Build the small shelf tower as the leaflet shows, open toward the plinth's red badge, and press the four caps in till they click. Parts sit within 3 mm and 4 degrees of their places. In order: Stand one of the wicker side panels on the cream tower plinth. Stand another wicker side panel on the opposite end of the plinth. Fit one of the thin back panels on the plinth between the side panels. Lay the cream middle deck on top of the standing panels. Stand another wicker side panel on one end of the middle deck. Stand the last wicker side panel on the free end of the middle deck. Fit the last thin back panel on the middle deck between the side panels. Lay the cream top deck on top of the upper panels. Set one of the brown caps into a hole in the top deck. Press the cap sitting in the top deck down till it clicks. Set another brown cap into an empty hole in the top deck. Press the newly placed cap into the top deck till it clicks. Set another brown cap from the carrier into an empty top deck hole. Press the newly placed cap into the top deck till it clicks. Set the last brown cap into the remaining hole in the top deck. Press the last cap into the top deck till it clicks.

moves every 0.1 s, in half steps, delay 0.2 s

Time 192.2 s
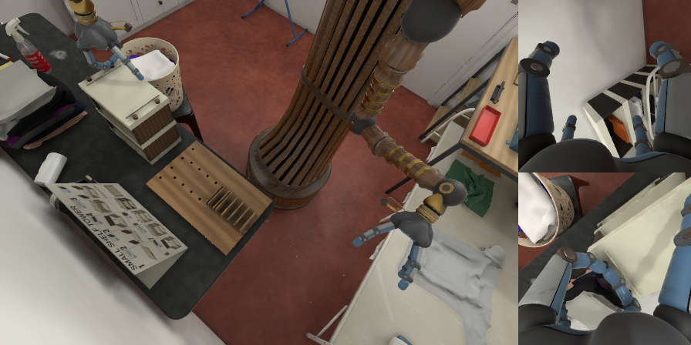C564 R377690451500600500452500413002t500489661i646500658m500510661r354500658e436586531 L619701276444557440497571571195t500610679i610500679m500390679r390500679e627699409

Rt500495507m500507507
Rt500494507
R504504502t500487507m500514507
R504486502t500481506m500522506e499486497
R504466502t500478504m500530504
R502446501499500502500t500484499m500518500
R508440515489500510500t500490503m500512506e514454540
R516438541474500523500t500489511m500506510e541416595
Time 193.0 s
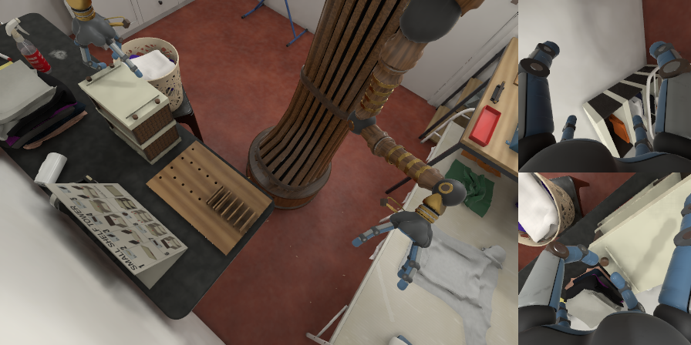C564 R376686451500600500452500412045t500469667i646500658m500534666r354500658e436583531 L619701276444557440497571571195t500610679i610500679m500390679r390500679e627699409

R524446565462500528500t500487511m500511510e565402624
R528460576460500528500t500485507m500516507e575414620
R528472580463500527500t500484502m500518503e583446619
R527476577463500527500t500480501m500519501e589486625
R529480578462498528500t500480500m500518500e598506624
